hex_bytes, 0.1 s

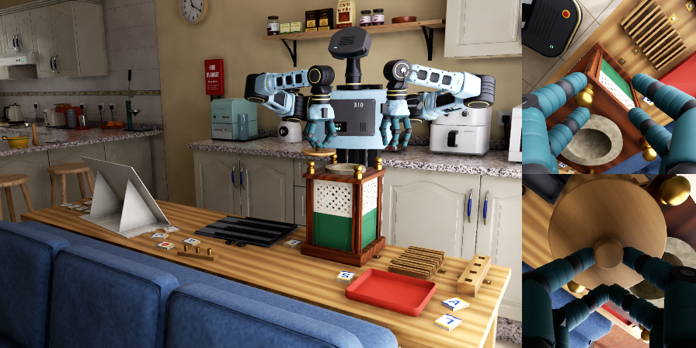R 189 208 1460, 0 100 1, 99 0 16, 18, tips 19 -17 129, 19 17 130, -19 5 126, -19 -5 126. L 419 198 1417, 0 100 0, 19 0 -98, 38, tips 18 27 131, 19 -27 131, -19 -27 131, -19 27 131. Base. Camera 556, -1 20 98, 100 2 0

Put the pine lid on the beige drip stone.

7348C97FE800800800F8C800800800800800800800800800800800800800800800800800800A92800800800800800800800800800800800800800800800
